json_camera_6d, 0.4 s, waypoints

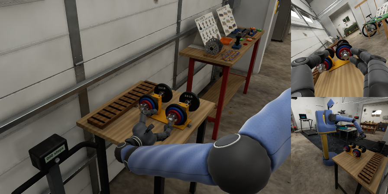R 67 102 1132, 56 -41 72, 67 73 -10, 63, tips 0 -44 176, 15 42 178, -15 42 178. Base. Camera 831, 1 -86 -50
{"arm": {"position": [0.067, 0.102, 1.132], "rotation": [0.488, -0.543, -0.683, 0.674, 0.732, -0.101], "gripper": 0.063, "thumb": [0.000, -0.044, 0.176], "index": [0.015, 0.042, 0.178], "middle": [-0.015, 0.042, 0.178]}, "base": [0.000, 0.000, 0.000]}

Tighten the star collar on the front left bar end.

{"done": true}
